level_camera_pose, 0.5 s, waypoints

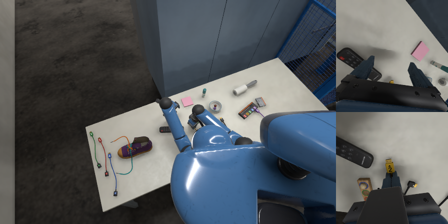R 132 1212 557, -5 100 -1, 76 4 65, 6. L -10 1154 643, 18 95 26, 68 -31 66, 94. Base. Camera 1250, -3 87 49, 100 4 0
R533803389495600499576504565006 L498788411518595526568469566094 B500500500

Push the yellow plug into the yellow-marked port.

R537774393487598514575500566000 L510788414518595526568469566094
